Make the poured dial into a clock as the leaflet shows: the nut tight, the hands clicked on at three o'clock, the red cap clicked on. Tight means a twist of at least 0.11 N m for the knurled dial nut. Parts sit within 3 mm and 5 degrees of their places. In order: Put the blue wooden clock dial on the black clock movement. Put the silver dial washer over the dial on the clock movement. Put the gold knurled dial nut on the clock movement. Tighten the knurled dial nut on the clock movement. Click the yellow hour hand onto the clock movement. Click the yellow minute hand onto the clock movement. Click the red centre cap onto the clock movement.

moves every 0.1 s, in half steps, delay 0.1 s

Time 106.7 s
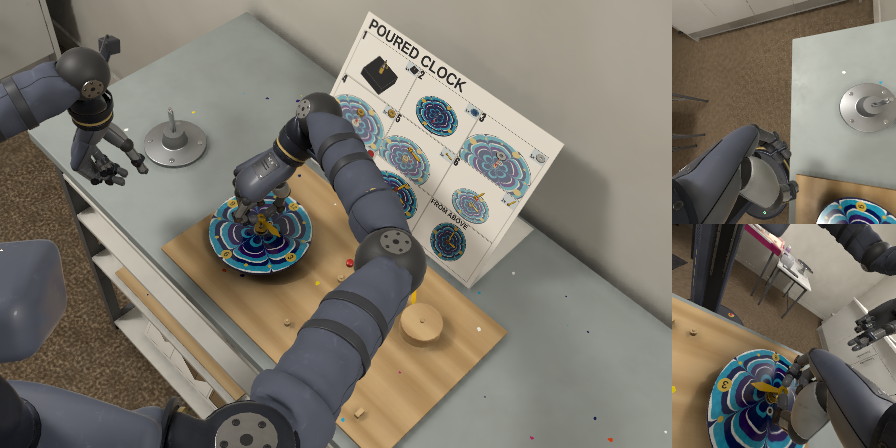C553 R483760443497600498411496454003t518534606i519559608m506545563r490542556l478542551e530704385 L430740450557582492581442489032t515477624i524430625m506430625r490459566l478461560e361695401

R500514500
R500514500
R500512498
hold
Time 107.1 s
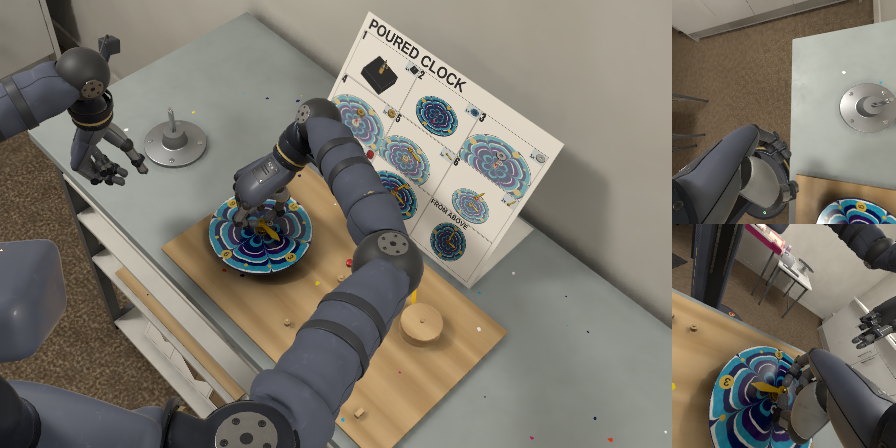C553 R483763443497600498411496454003t518534606i519559608m506545563r490542556l478542551e529706385 L430740450557582492581442489032t515477624i524430625m506430625r490459566l478461560e361695401

R500502500
hold
hold
R500502500
hold
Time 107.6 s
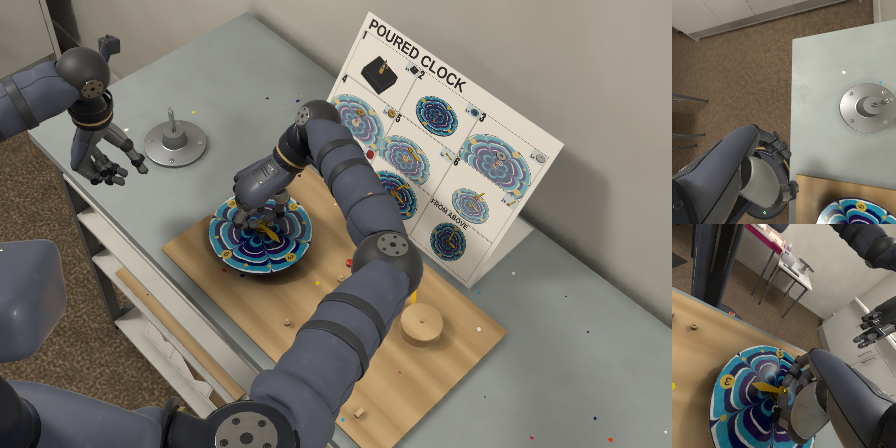C553 R483764443497600498411496454003t518534606i519559608m506545563r490542556l478542551e529706385 L430740450557582492581442489032t515477624i524430625m506430625r490459566l478461560e361695401

R500504500t500503499i501494497r500501500
R500504500
R500506500
hold
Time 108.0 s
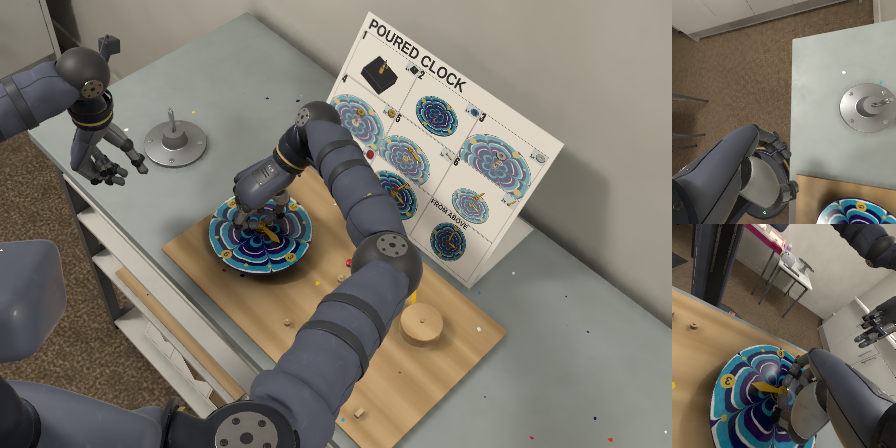C553 R483765443497600498411496454003t518534606i519558608m506545563r490543556l478542551e529707385 L430740450557582492581442489032t515477624i524430625m506430625r490459566l478461560e361695401

R500504500
R500504500
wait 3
Rt500501499i500497498
Rt500501500i500499500
Rt500498500i500502500
Rt500496501i500503500
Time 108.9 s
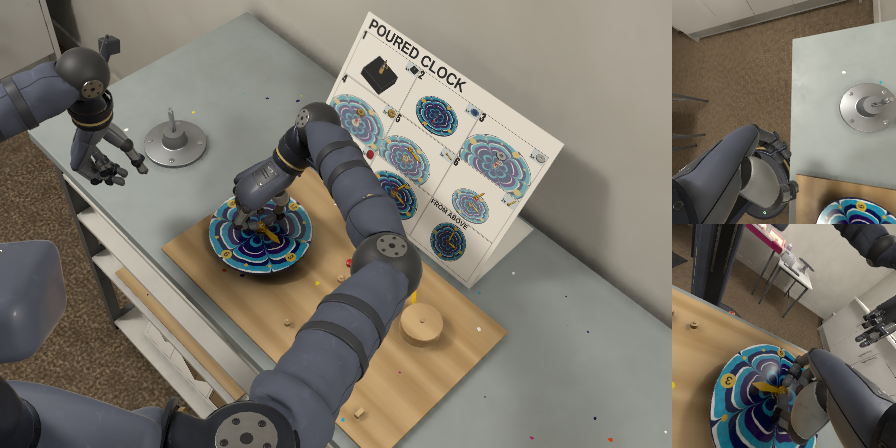C553 R483765443497600499411496454003t518533606i518559608m506545563r490543556l478542551e529707385 L430740450557582492581442489032t515477624i524430625m506430625r490459566l478461560e361695401

R500500500t500495501i500504500
Rt500495500i499506500m500499503r500499502l500499501
Rt500498500m500500506r500500504l501497503
Rm500500506r500499504l500499504
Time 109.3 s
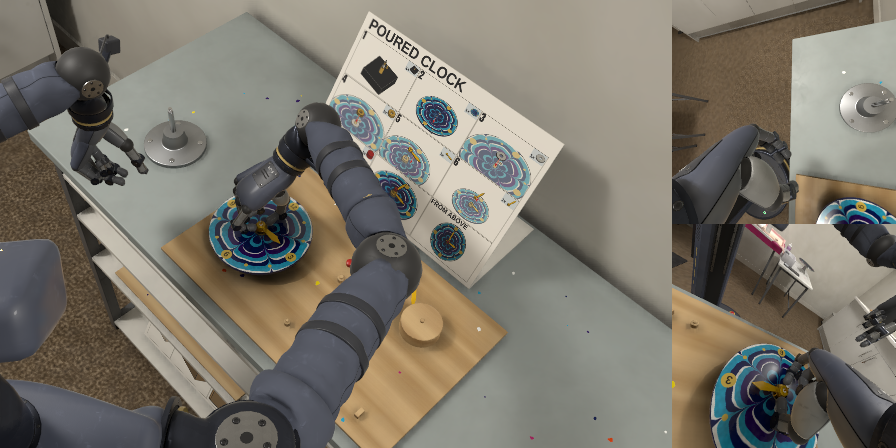C553 R483765443497600498411496454011t518528607i518564608m506544564r490543557l478542551e529707385 L430740450557582492581442489032t515477624i524430625m506430625r490459566l478461560e361695401

Rm500500506r500497504l500499503
R500498500m500499505r500498504l501499506
R500490500r500499505
R500476500m500500502r500501503
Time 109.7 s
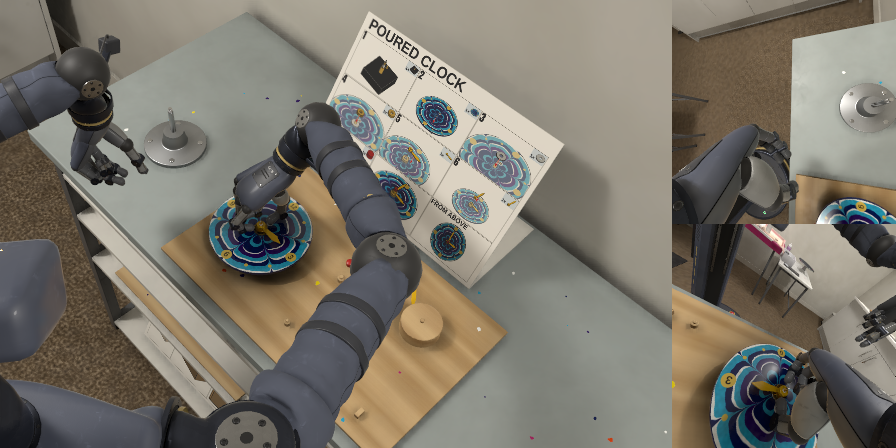C553 R483765443497600498411496454013t518528607i518566608m506544572r490540562l478539556e529707385 L430740450557582492581442489032t515477624i524430625m506430625r490459566l478461560e361695401

R500464500r500500502
R500456498m500500501e508474499
R500464498
R500482500
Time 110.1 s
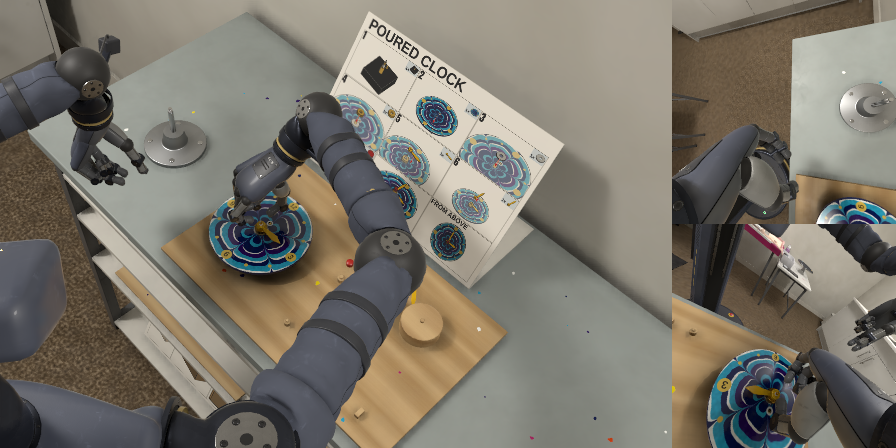C553 R483758443497600499411496454012t518528607i518566608m506544574r490540566l479539559e530703385 L430740450557582492581442489032t515477624i524430625m506430625r490459566l478461560e361695401

hold
hold
hold
R515500494500508500500
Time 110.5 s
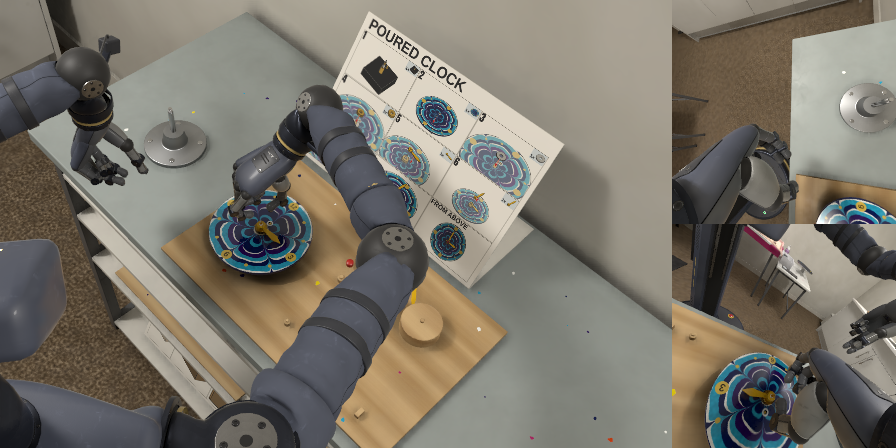C553 R483756443497600498411496454012t518528607i518566608m506543574r490540566l479539559e531702385 L430740450557582492581442489032t515477624i524430625m506430625r490459566l478461560e361695401

R533500492500518500500
R559500486500530500500
R576500482500538500500
R598500475500548500500e585492426
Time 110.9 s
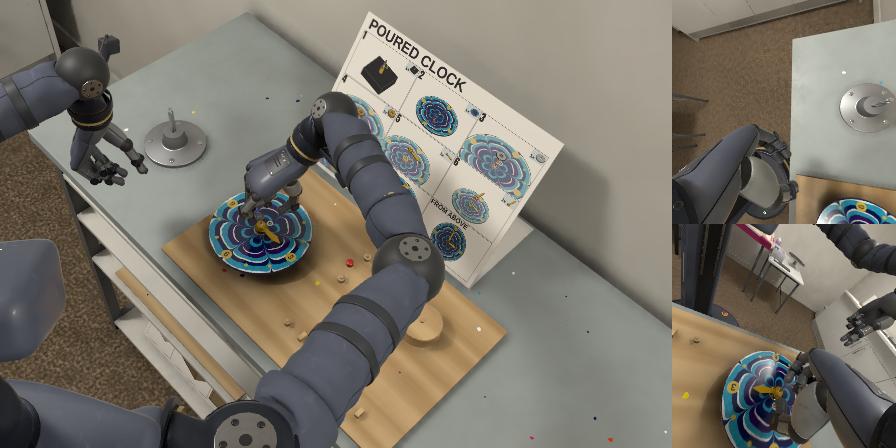C553 R490756441497600499406497465012t518528607i518566608m506543574r490540566l479539559e538702380 L430740450557582492581442489032t515477624i524430625m506430625r490459566l478461560e361695401

R611500471500558500500e589490410
R619498470500562502500e583492398
R623500470500562502500e570492402
R623500470500562500500e558492404
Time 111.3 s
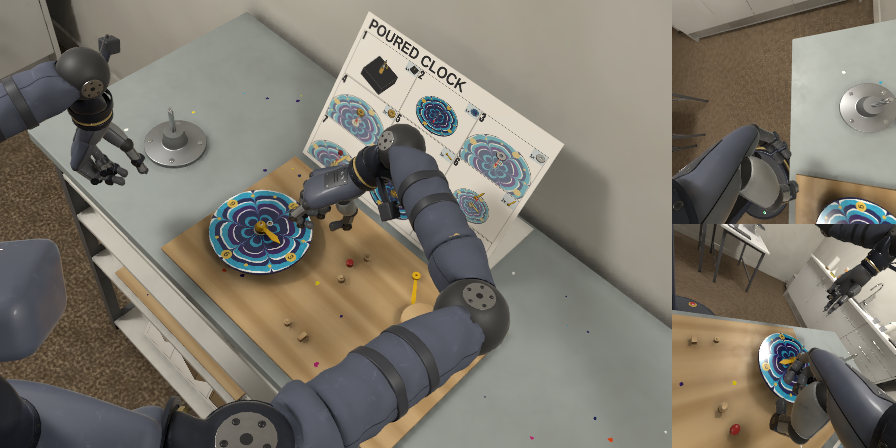C553 R513756436497600500400497505012t518528607i518566608m506543574r490540566l479539559e556701362 L430740450557582492581442489032t515477624i524430625m506430625r490459566l478461560e361695401

R621500470500562500500e548488405
R617502470500560500500
R609508473500556500500
R582522479500544500500
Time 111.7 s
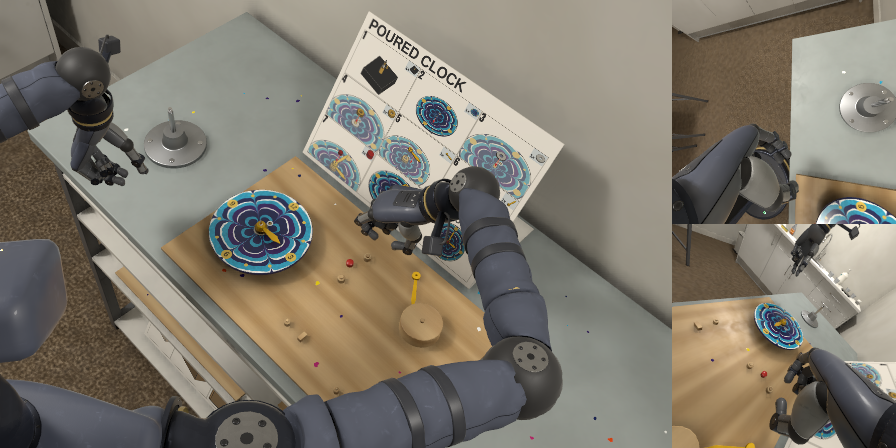C553 R539756429497600502413496549012t518528607i518566608m506543574r490540566l479539559e567699342 L430740450557582492581442489032t515477624i524430625m506430625r490459566l478461560e361695401

R553536487500528500500
R524542495500512498500
R508538499
R500524500
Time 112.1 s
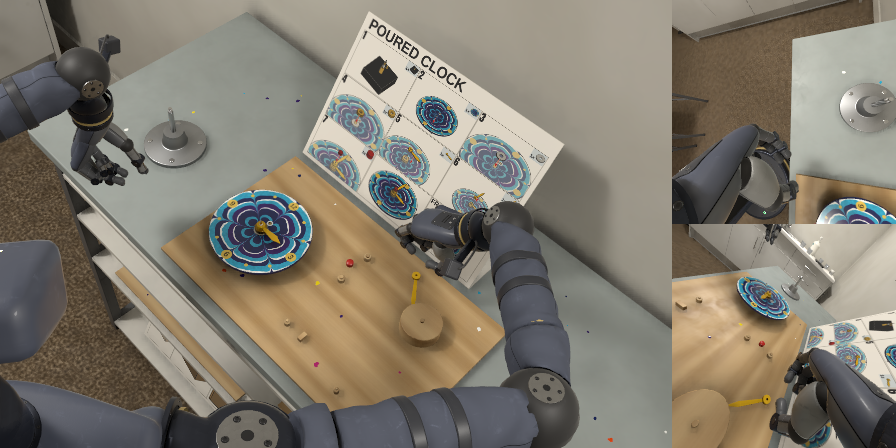C553 R552763426497600502427496568012t518528607i518566608m506543574r490540566l479539559e569699334 L430740450557582492581442489032t515477624i524430625m506430625r490459566l478461560e361695401

R498508500500500500500
hold
hold
hold
hold
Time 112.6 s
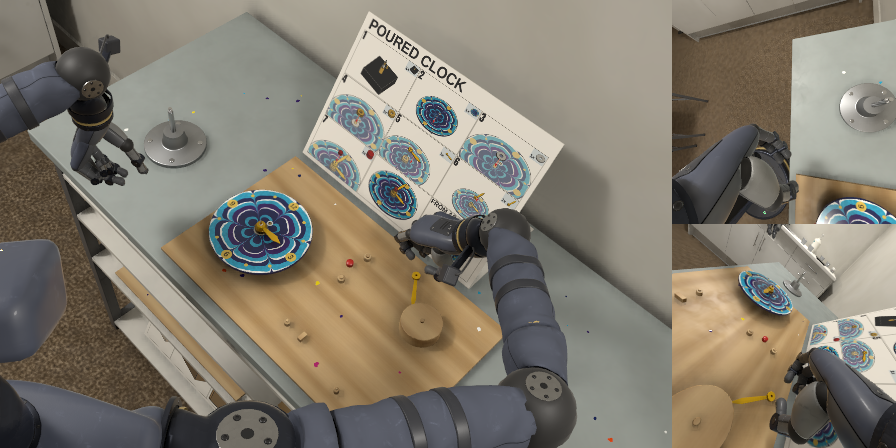C553 R552766426497600502427497568012t518528607i518566608m506543574r490540566l479539559e569700335 L430740450557582492581442489032t515477624i524430625m506430625r490459566l478461560e361695401

R500512498
R501524496
R501532496
R499532496
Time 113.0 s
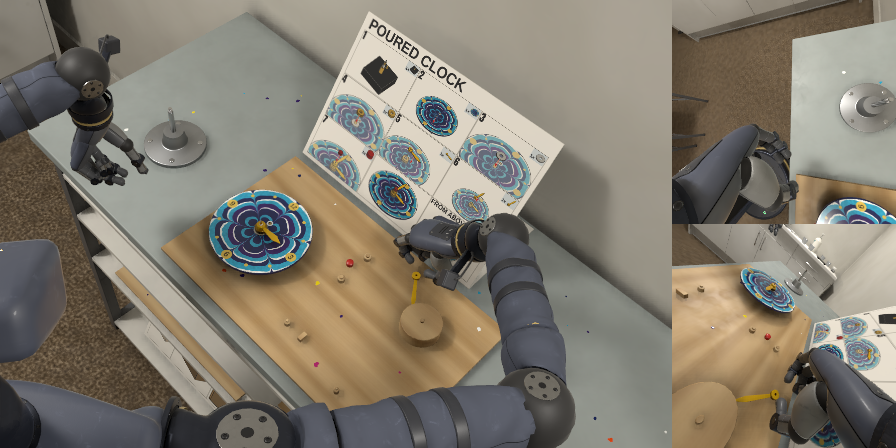C553 R552769426497600502427497568012t518528607i518566608m506543574r490540566l479539559e569701335 L430740450557582492581442489032t515477624i524430625m506430625r490459566l478461560e361695401

R500530498
R500524500
R500512500
hold
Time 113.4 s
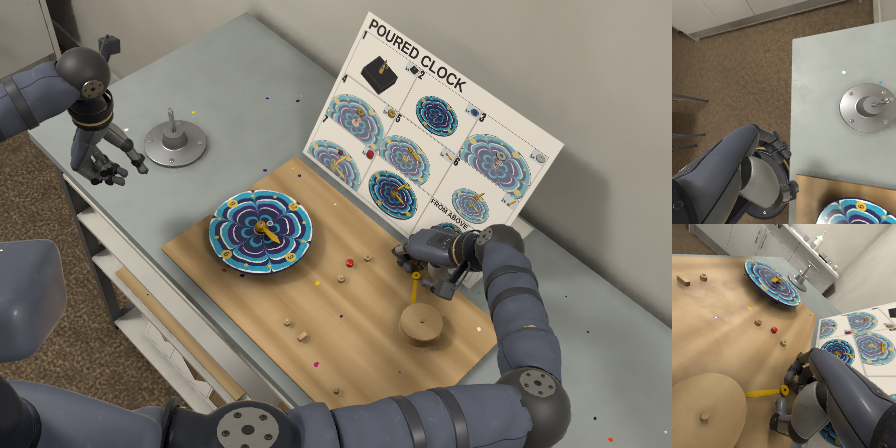C553 R552775425497600502427497568012t518528607i518566608m506543574r490540566l479539559e568703336 L430740450557582492581442489032t515477624i524430625m506430625r490459566l478461560e361695401

R500502498
hold
Rt500504500i500495500
Rt500505500
Ri500495500
Ri501495500
